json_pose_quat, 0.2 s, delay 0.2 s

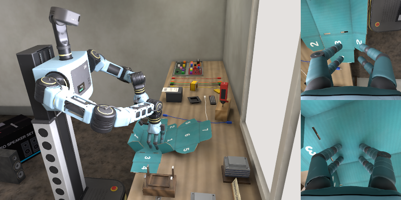R 485 -41 18, 0 0 -100, 25 97 0, 38, tips 19 -28 131, 19 27 131, -19 28 131, -19 -27 131. L 390 141 95, 11 -1 -99, -99 11 -11, 38, tips 19 27 131, 19 -27 131, -19 -27 131, -19 27 132. Base. Camera 686 -1113 776, -18 89 -42, 98 17 -6
{"right": {"position": [0.485, -0.041, 0.018], "rotation": [0.002, 0.126, 0.992, -0.001], "gripper": 0.038, "thumb": [0.019, -0.028, 0.131], "index": [0.019, 0.027, 0.131], "middle": [-0.019, 0.028, 0.131], "ring": [-0.019, -0.027, 0.131]}, "left": {"position": [0.390, 0.141, 0.095], "rotation": [0.034, -0.664, 0.746, -0.041], "gripper": 0.038, "thumb": [0.019, 0.027, 0.131], "index": [0.019, -0.027, 0.131], "middle": [-0.019, -0.027, 0.131], "ring": [-0.019, 0.027, 0.132]}, "base": [0.000, 0.000, 0.000]}

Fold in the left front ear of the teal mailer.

{"right": {"position": [0.484, -0.041, 0.009], "rotation": [0.000, 0.127, 0.992, 0.001], "gripper": 0.040, "index": [0.019, 0.026, 0.131], "middle": [-0.019, 0.029, 0.131], "ring": [-0.019, -0.024, 0.131]}, "left": {"position": [0.368, 0.167, 0.040], "rotation": [0.036, -0.708, 0.705, -0.037], "middle": [-0.019, -0.028, 0.131]}}
